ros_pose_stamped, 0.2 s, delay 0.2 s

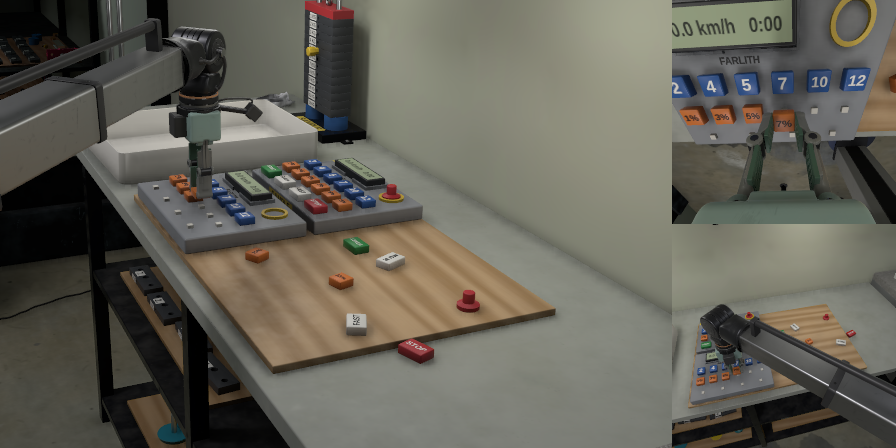R 697 581 80, 0 0 -100, -4 -100 0, 26. Base. Camera 169 -889 618, 44 82 -36, 89 -46 3
pose: {position: {x: 0.6968, y: 0.5806, z: 0.0797}, orientation: {x: -1.000, y: 0.021, z: 0.000, w: 0.002}}
gripper: {position: 0.0260}
base: {forward: 0.0000, left: 0.0000, turn_left: 0.000}

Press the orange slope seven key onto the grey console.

pose: {position: {x: 0.6974, y: 0.5803, z: 0.0584}, orientation: {x: -1.000, y: 0.022, z: 0.000, w: 0.002}}
gripper: {position: 0.0002}
base: {forward: 0.0000, left: -0.0002, turn_left: 0.000}
